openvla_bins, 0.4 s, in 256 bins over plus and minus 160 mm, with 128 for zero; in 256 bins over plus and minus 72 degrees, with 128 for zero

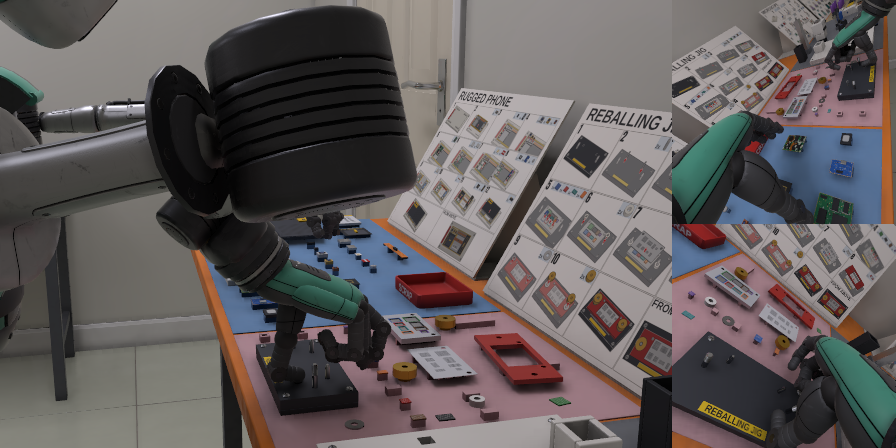R -3 152 793, 10 96 24, 97 -15 20, 34, tips 14 12 108, 16 79 109, 7 44 74, -9 40 65, -21 39 59. L -66 13 1100, 7 99 -8, -79 11 60, 96, tips 15 12 123, 21 -106 124, 4 -106 125, -13 -107 122, -28 -104 102. Base. Camera 335, 0 -98 -21

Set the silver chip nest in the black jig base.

150 102 161 127 127 131 90 130 135 129 128 128 128 128 128 128 128 128 128 128 128 128 128 128 128 128 128 128 255 128 128 128 128 128 128 128 128 128 128 128 128 128 128 128 128 128 128
